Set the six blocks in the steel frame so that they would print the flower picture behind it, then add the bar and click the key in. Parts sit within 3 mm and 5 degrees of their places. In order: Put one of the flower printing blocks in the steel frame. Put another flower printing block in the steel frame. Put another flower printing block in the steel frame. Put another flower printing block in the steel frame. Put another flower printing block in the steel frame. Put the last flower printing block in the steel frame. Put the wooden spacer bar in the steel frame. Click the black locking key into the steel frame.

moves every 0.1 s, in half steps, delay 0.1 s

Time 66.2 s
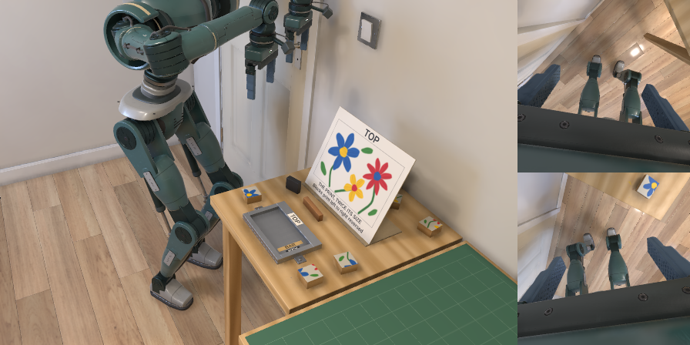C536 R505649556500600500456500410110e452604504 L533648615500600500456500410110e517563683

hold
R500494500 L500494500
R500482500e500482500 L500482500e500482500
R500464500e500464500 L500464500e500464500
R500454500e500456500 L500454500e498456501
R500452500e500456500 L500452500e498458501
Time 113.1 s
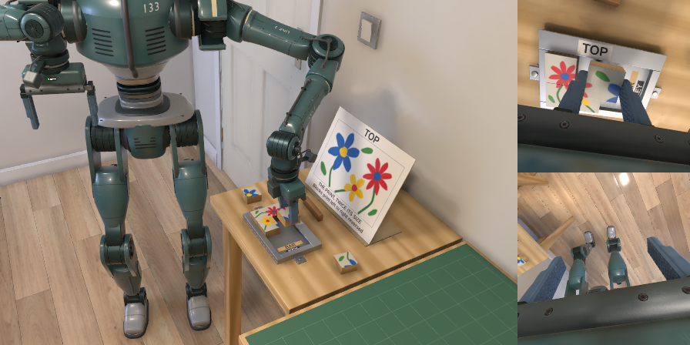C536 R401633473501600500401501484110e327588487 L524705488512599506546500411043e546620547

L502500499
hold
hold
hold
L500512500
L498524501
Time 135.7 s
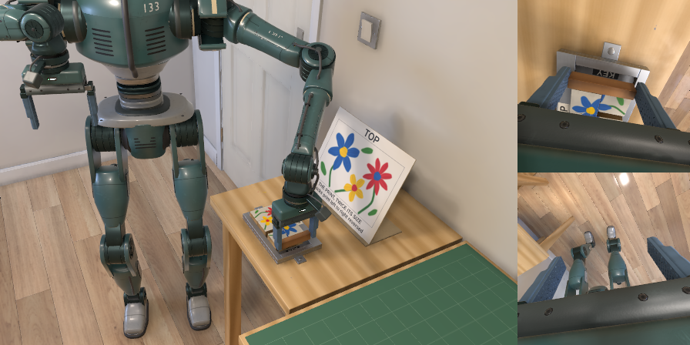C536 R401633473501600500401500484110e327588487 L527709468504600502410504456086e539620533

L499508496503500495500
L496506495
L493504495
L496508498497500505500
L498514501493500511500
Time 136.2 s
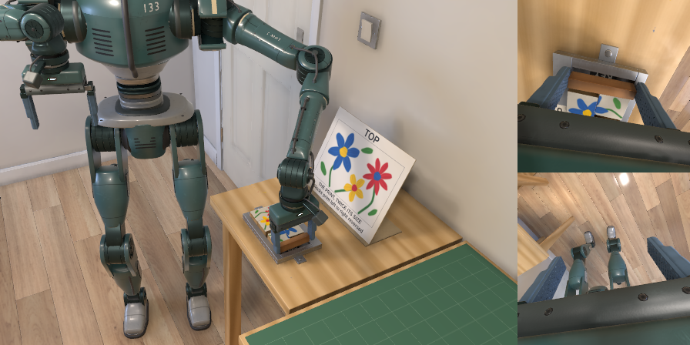C536 R401633473501600500401500484110e328588487 L527711467505600503411506456086e538621531

L498514507495500509500
L494508512497500505500
L494504515
L494504515
hold
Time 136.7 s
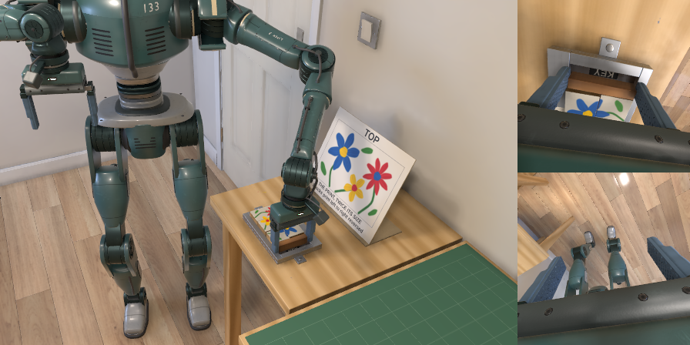C536 R401633473501600500401501484110e327588487 L525713470500600499410500456086e540622535

L498502504
hold
L500502503503502500500
hold
hold
L500500503500500500500
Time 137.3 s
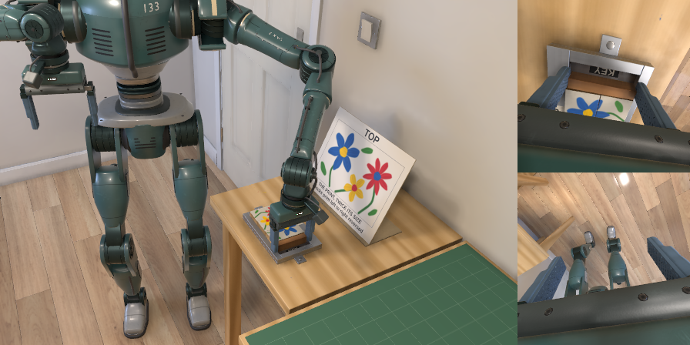C536 R401633473501600500401500484110e327588487 L525713470500600500410500456086e540622535

L500500500500500500510
L500500500500500500507
hold
hold
hold
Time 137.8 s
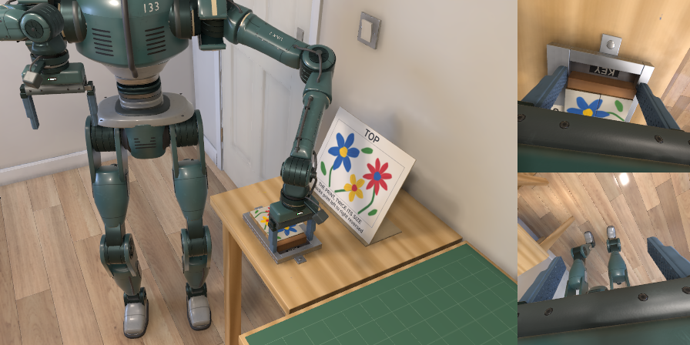C536 R401633473501600500401500484110e327588487 L525713470500600499411500455093e540622535

L502488499
L502474499
L500460500e508476504
L499454506502502499500
L502458522502512499500
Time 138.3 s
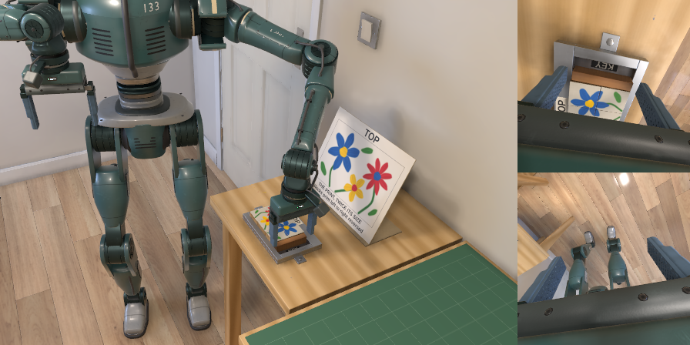C536 R401633473501600500401500484110e327588487 L525705470500600500410500456093e542617537

L503468546500526500464
L507480579500542500500
L509492608501558502500
L508500622501568502500
L508502625500574500500
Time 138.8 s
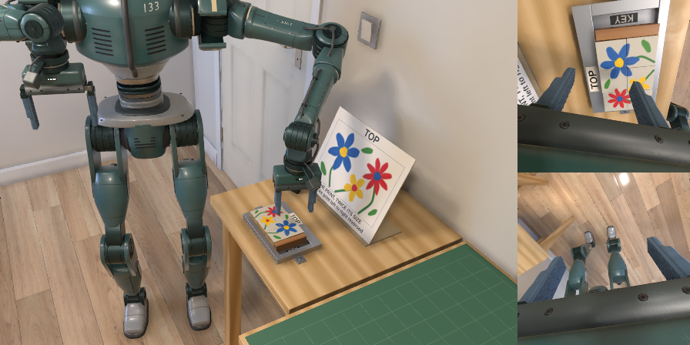C536 R401633473501600500401501484110e327588487 L528701494500600499400500499064e550612558

L508504625502576499500
L508504625503574500500
L507504615501566502500
L507508602501554502500
L505512573502536499500
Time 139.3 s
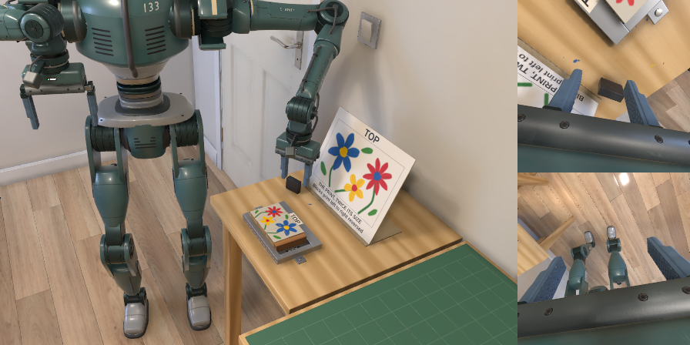C536 R401633473501600500401501484110e327588487 L531702526500600499420500560057e551606586

L503512542502522499500
L501508517
hold
hold
hold
L499516498
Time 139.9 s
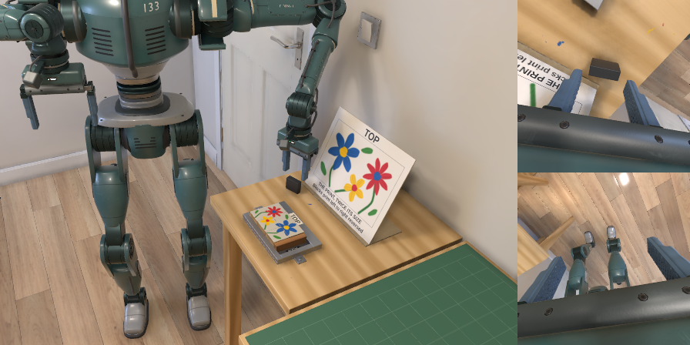C536 R401633473501600500401500484110e327588487 L531703532500600500426500567057e551605590

L499532498
L499534498
L499528498
L500518500
L500510500
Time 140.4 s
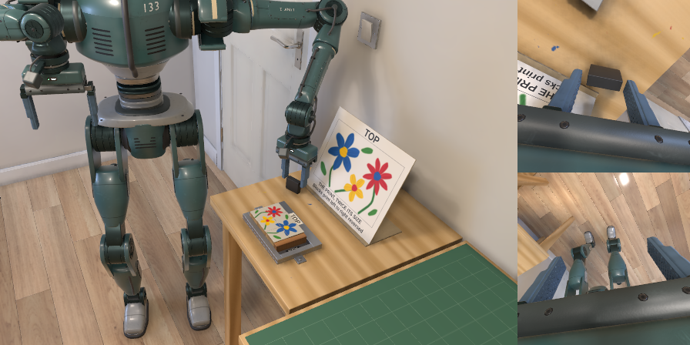C536 R401633473501600500401500484110e327588487 L531711531500600500426500567057e552607585

hold
hold
hold
L500500500500500500473
hold
hold
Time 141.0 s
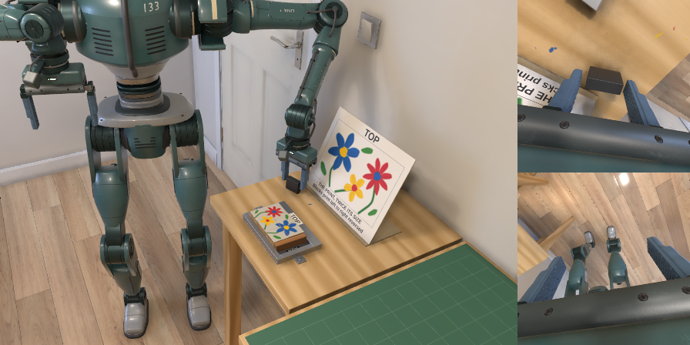C536 R401633473501600500401500484110e327588487 L531712531500600500426500567051e552607585

hold
hold
hold
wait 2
L500486500
L500472497500502500500
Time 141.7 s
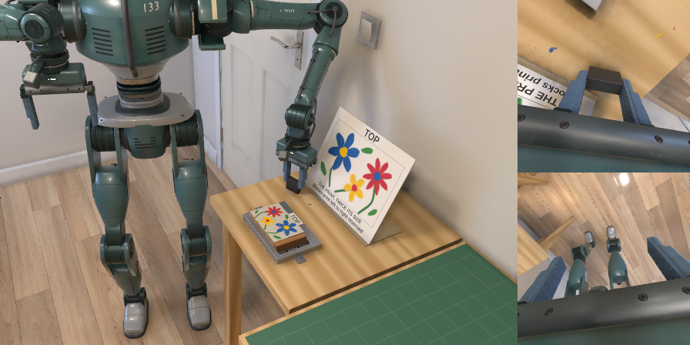C536 R401633473501600500401500484110e327588487 L531710531500600500426500567043e552607585

L499464480500518500500
L499460457500538500500
L499466434500556500500
L498476417500568500500
L497484413500574500500
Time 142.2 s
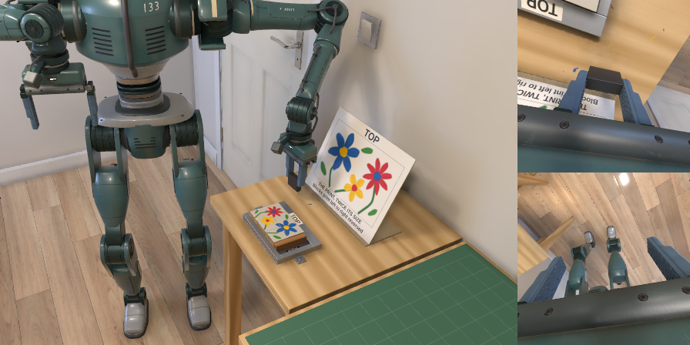C536 R401633473501600500401500484110e327588487 L530701518500600500458500591043e552608579

L498488414500576500500e502510426
L498492417500576500500e498504424
L498494417499574498500
L497498420499574498500
L497500420500576500500
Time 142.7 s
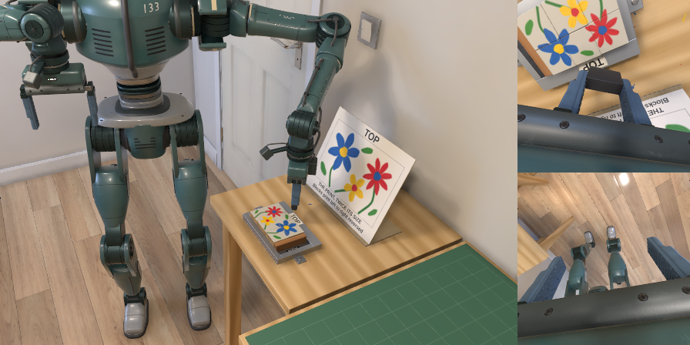C536 R401633473501600500401500484110e328588487 L529699495500600500529500596043e551611559

L498502417500576500500
L497502413500576500500
L497504413500570500500
L497504420499562498500e468508428
L499508442499546498500e472506443
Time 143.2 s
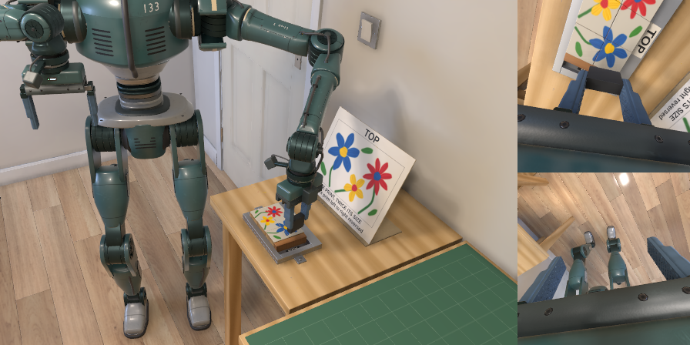C536 R401633473500600500401500484110e328588487 L528700471500600501582500557043e543614538

L500510462499528498500
L499508483498512501500
hold
L501500502500500500500
hold
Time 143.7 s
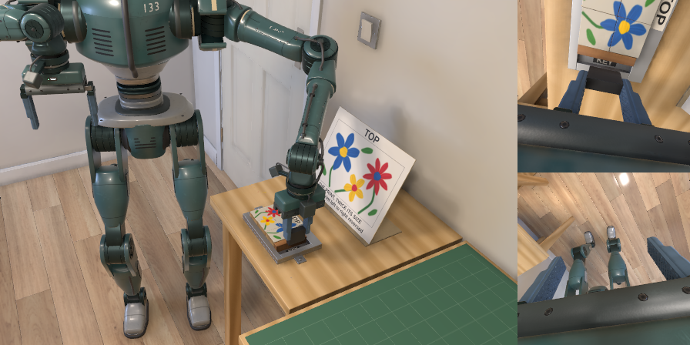C536 R401633473501600500401500484110e328588487 L528702466500600500589500546043e540615534

L500502500
L498508501
L500514503500498500500
L501516504
L498512504
L497508505
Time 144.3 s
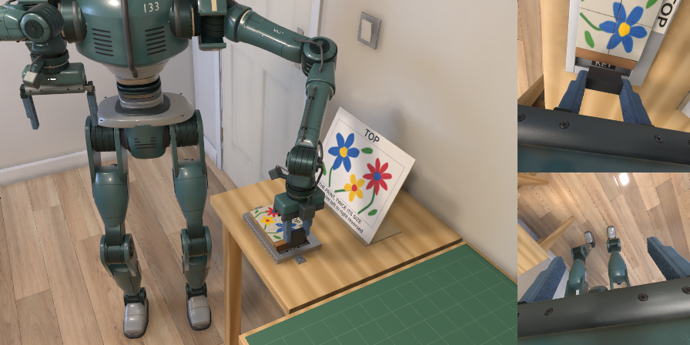C536 R401633473501600500401500484110e327588487 L527705467500600500589500546043e540617534

L497508505
L498512504
L498516501
L502518499
L503518497
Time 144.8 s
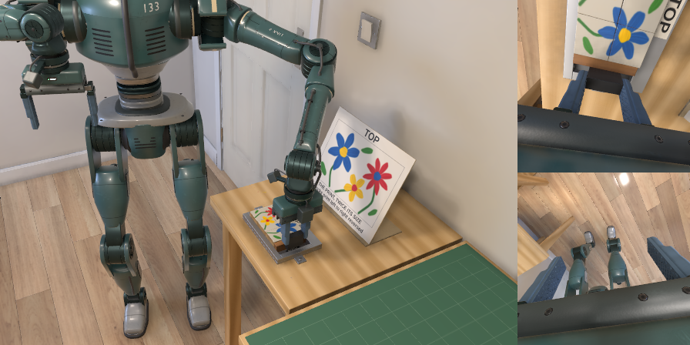C536 R401633473501600500401500484110e327588487 L527708468500600500589500546043e540619533

L500520497
L502520499
hold
hold
hold
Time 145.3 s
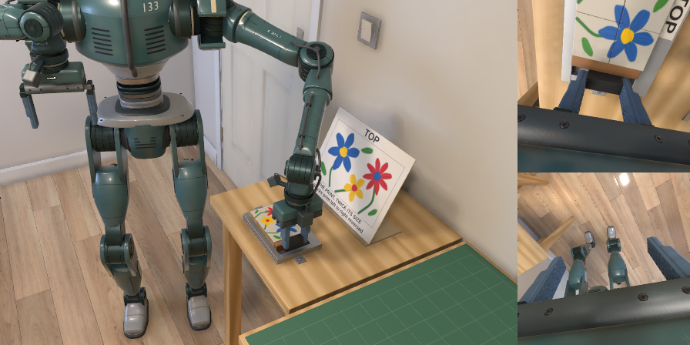C536 R401633474501600500401501484110e327588487 L527710468499600500589501546043e539620533

hold
L502510499
L501502502
L500500500
L500498500
hold
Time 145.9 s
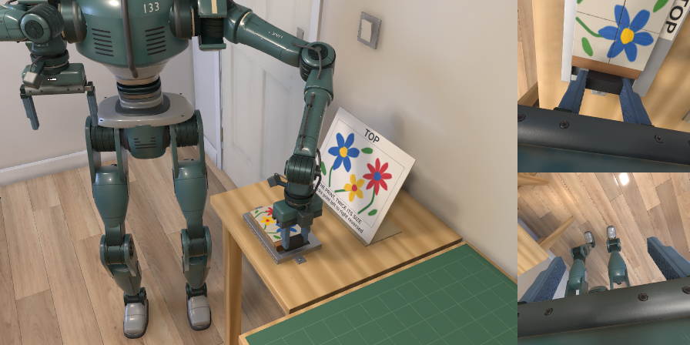C536 R401633473501600500401500484110e327588487 L527710468499600500589501546043e539619533

hold
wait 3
L500500500500500500510
L500502500500500500507
L501502502
hold
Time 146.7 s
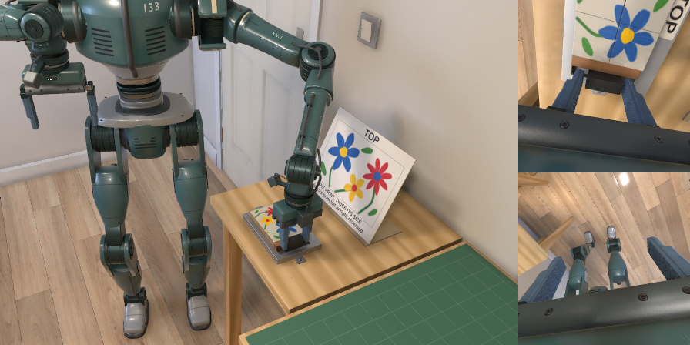C536 R401633473501600500401500484110e327588487 L527710468499600500589501546050e539620533

L500498500
L500486500
L500472500
L500458500
L501446502e512470511
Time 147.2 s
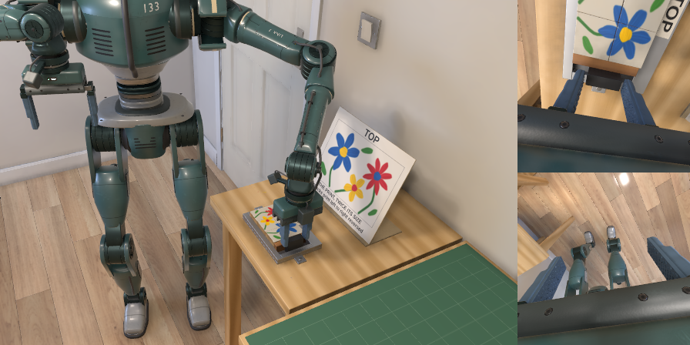C536 R401633473501600500401500484110e327588487 L527706468500600500589501546050e541617535

L498432504
L495422509502500499520
L488414523
L480418539
L473440552
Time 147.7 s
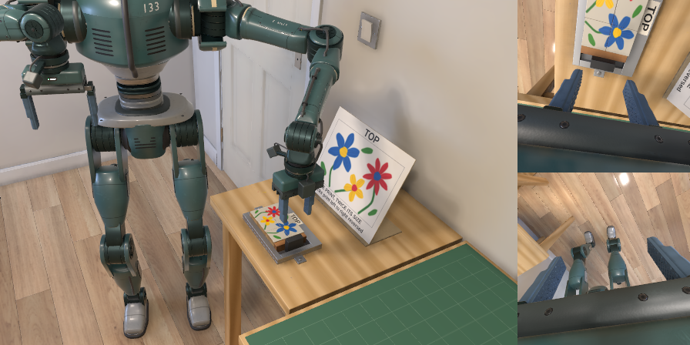C536 R401633473501600500401501484110e327588487 L525685472500600500589500546065e546608543

L469464558
L476484547
L485494530
L493500513
Le501494502
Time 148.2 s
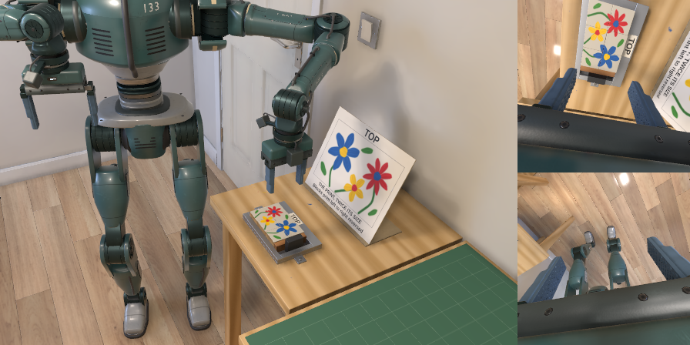C536 R401633473501600500401501484110e327588487 L519678483500600500589500546070e549606551

hold
hold
hold
hold
hold
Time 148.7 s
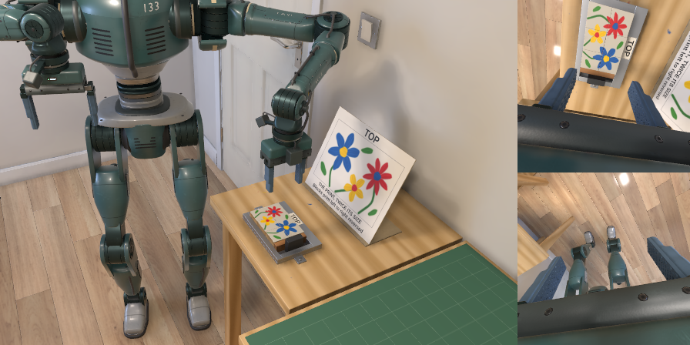C536 R401633473501600500401500484110e327588487 L519678483500600500589500546070e549605551

hold
hold
hold
hold
hold
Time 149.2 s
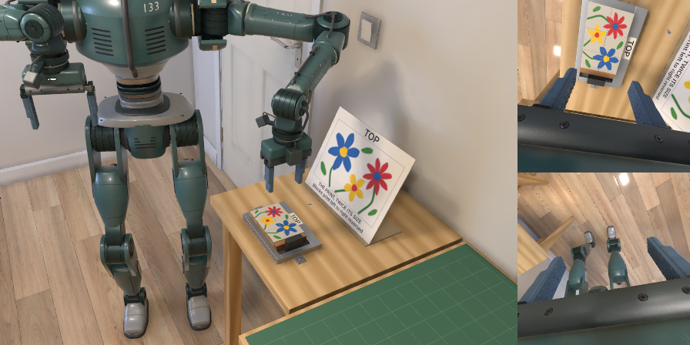C536 R401633473501600500401500484110e327588487 L519678483500600500589500546070e549606551

done
